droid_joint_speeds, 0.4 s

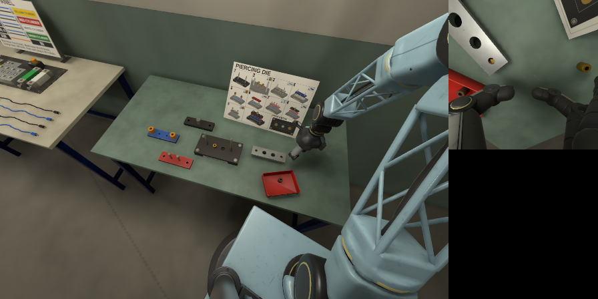R joints -15 30 3 125 -3 25 45, 554 158 63, 0 0 -100, 91 -41 -1, 28, tips 0 -27 158, 30 124 157, 0 25 160, -30 124 157. Torso joints 486. Camera -3 239 821, 43 27 -86, 53 -85 0

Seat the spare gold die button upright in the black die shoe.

[0.30, 0.27, 0.18, -0.53, -0.19, 0.28, -0.71, 0.82, 0.000, 0.000, 0.000, 0.000, 0.000, 0.000, 0.000, 0.000, 0.000, 0.000, 0.000, 0.000, 0.000]
